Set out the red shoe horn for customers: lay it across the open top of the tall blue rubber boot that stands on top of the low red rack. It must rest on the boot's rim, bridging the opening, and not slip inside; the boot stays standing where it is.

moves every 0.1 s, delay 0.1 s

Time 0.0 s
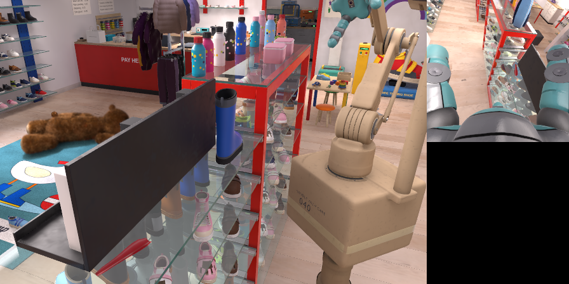C525 R577518471442529424429527565133t500420620i570540620m430540620e665552586

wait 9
R499501499501500500500
R494509492504499501500
R487519484508497502500
R479529476513495503500
R474534471516493503500
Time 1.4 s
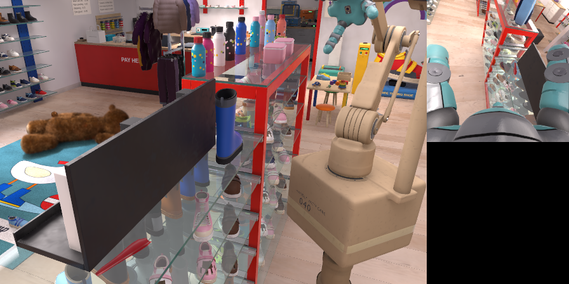C525 R572525465444536425426517564133t500420620i570540620m430540620e663548582

R473535472518492503500
R473533475518492503500
R472531478517491504500
R472529480517490504500
R471528482517490503500
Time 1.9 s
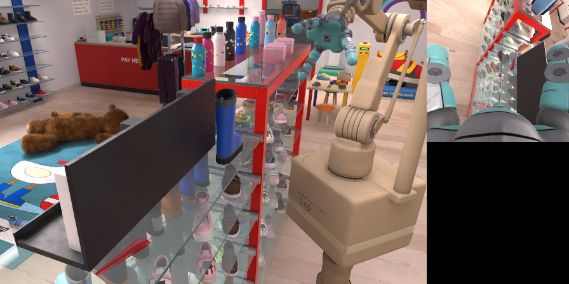C525 R557543452452555431416492553133t500420620i570540620m430540620e655536567

R470527483516490503500
R469527484516489504500
R470526485516489504500
R469526487515488504500
R468526487514488504500
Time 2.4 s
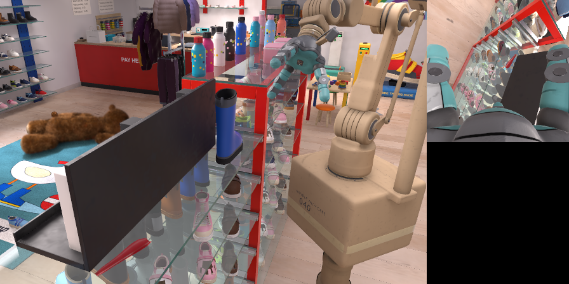C525 R541558443461570441408474530133t500420620i570540620m430540620e642528550

R467526488514487504500
R467525488514487504500
R467525489514487504500
R466526489514487505500
R466526489513486505500
